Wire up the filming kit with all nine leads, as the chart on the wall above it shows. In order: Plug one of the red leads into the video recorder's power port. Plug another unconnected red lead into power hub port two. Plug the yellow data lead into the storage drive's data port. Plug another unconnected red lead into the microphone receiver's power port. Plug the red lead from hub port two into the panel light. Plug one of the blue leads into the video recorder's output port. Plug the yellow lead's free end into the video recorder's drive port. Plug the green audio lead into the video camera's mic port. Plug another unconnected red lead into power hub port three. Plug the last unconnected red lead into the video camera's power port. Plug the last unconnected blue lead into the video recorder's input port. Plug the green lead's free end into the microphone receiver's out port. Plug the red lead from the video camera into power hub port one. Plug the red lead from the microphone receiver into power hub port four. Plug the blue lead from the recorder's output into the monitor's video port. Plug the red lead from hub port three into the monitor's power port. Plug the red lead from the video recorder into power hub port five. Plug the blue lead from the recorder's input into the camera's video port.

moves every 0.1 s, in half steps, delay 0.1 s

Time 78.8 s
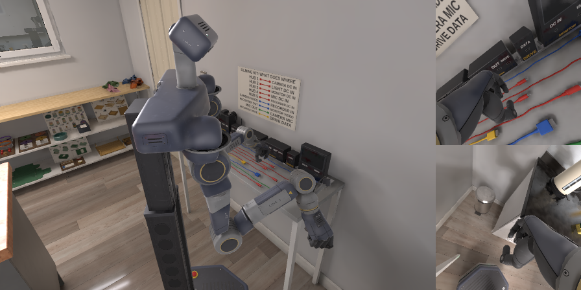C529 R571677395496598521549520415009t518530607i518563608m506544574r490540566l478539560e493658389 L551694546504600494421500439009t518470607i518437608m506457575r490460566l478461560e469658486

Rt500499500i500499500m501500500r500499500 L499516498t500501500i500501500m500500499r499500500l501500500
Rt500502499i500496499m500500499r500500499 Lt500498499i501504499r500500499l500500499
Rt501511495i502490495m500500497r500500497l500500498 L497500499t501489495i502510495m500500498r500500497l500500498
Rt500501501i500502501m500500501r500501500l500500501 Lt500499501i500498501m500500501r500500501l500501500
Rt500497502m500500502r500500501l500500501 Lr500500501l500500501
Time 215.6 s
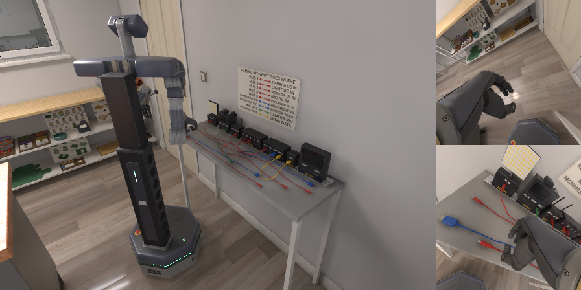C529 R440691644496600505584501555006t517532607i518562608m507543574r490540566l478539559e435649549 L357677693521597492574479436023t515472624i523434625m506434625r490460566l479461560e339658616

R489514504
hold
hold
R501500497
hold
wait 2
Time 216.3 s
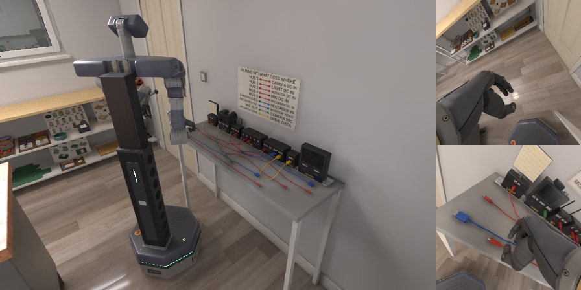C529 R437694646495600505581501559006t517532607i518562608m507543574r490540566l478539559e436650550 L357677693521597492574479436023t515472624i523434625m506434625r490460566l479461560e339658616

R493506505501500497500
R489514511
R491526510
R494538507
R496542501
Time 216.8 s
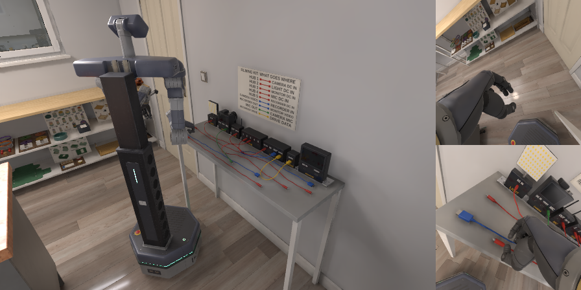C529 R436698648496600506581500559006t517532607i518562608m507543574r490540566l478539559e436651552 L357677693521597492574479436023t515472624i523434625m506434625r490460566l479461560e339658616

R499538498
R501524497
R501512497t500504500i500496500
Rt500505500i500495500
hold
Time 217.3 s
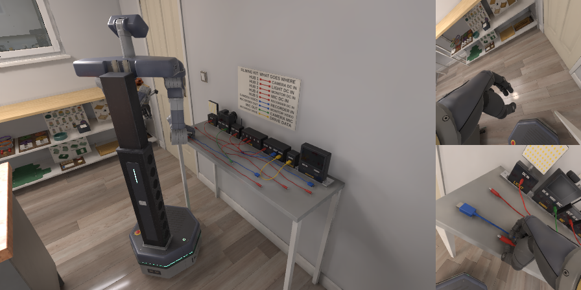C529 R436705648497600506581499559003t517534607i518561608m507543574r490540566l478539559e436651552 L357677693521597492574479436023t515472624i523434625m506434625r490460566l479461560e339658616

Ri500495500
Rt501503497i501494497m500500499
Rt503516489i504483489m500500497r500500497l501500498
R497504497t504527480i506475480
Rt505528478i507474479m500500497r500500497l501501497
